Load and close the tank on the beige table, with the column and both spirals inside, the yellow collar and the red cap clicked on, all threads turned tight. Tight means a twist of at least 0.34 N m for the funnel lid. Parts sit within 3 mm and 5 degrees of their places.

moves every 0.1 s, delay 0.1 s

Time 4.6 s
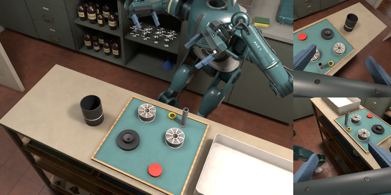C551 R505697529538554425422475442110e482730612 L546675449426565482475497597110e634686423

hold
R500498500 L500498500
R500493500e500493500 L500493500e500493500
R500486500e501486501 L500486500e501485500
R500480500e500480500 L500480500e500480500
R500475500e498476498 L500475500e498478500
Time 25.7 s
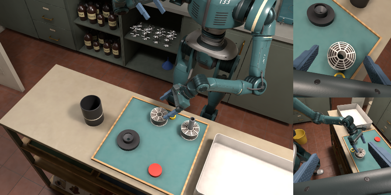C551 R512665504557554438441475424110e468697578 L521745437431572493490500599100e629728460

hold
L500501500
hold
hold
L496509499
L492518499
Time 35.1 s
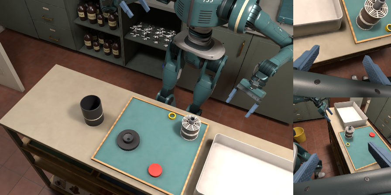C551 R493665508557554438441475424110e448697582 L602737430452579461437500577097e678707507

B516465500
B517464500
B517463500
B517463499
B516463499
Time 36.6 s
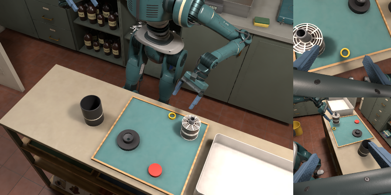C551 R433665519557554438440475424110e389697593 L542737441452579461437500577097e619707517

B505489500
B504493500
hold
hold
hold
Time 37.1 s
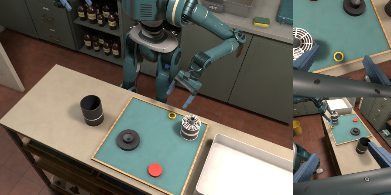C551 R427665520557554438440475424110e383697594 L537737442452579461437500577097e613707518

hold
hold
hold
hold
L499510499500500500460
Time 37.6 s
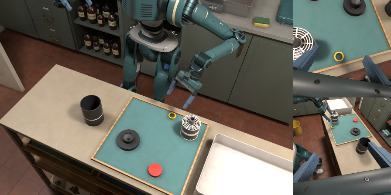C551 R428665520557554438440475424110e384697594 L537737442452579461437500577097e613707518

L497521498500500500460
L494532497500500500460
L493539496500500500461
L495538496
L496532497
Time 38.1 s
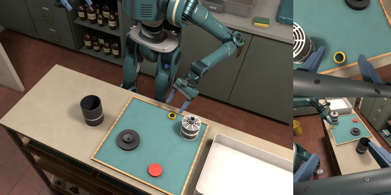C551 R428665520556554438440475424110e384697594 L535751441452579461437500578068e611711519

L497523499
L499517500
L500514500
L500511499
L500507500
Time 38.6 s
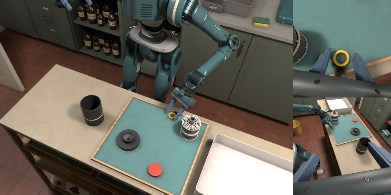C551 R428665520556554438440475424110e384697594 L533763440452579461437500578047e608715519

hold
hold
L500500500500500500477
hold
hold
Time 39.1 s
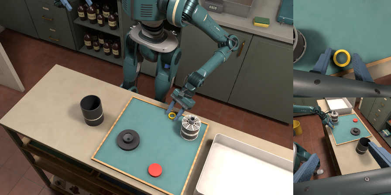C551 R428665520557554438440475424110e384697594 L533765440452579461437500578041e607716520

hold
hold
hold
L500498500500499500500
L500490500500498500500
L501479499500497500500
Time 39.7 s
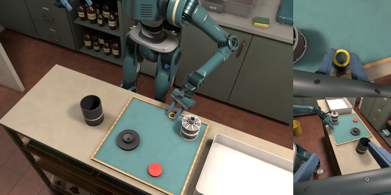C551 R428665520557554438440475424110e384697594 L533765440453579461436500577034e607716520

L502468497500493500500
L504459494500488500500
L508456489500485500500
L512458483500485500500
L516464475500485500500
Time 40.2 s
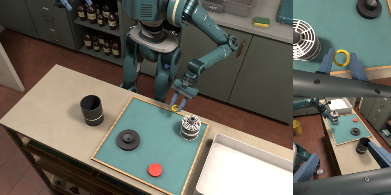C551 R428665520557554438440475424110e384697594 L536746437460579453424500565034e607716519

L520471468500485500500
L523479465500486500500e500494473
L523486465500487500500
L518496473500489500500
L511504483499492500500
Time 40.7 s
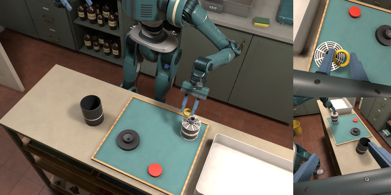C551 R428665520557554438440475424110e383697594 L548731419475579444408499540034e606715506

L505506492
hold
hold
hold
L505499501
L509499501501500499500
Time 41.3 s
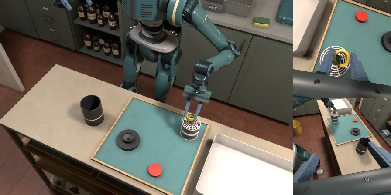C551 R428665520556554438440475424110e383697594 L550733416478578442406500535034e605715504

L507500501
L503500500
hold
hold
L500503500
L500507500
